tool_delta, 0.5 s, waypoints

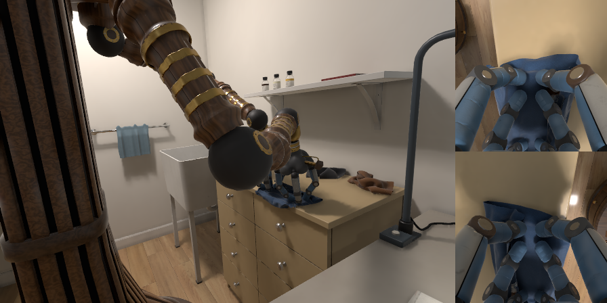R 233 327 782, 15 98 9, -96 12 27, 25, tips 0 -22 179, 22 0 178, 0 22 178, -23 0 179. L 154 326 919, 15 99 8, 25 -12 96, 26, tips 0 22 179, 22 0 178, 0 -23 179, -23 0 179. Base. Camera 494, -1 18 98, 100 7 0

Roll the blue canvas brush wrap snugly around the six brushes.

R501502502500500500507t500500500i507501503m501507503r500500499 L501500502500500500503t500500500i504500502m502497502r500500500 B500500500
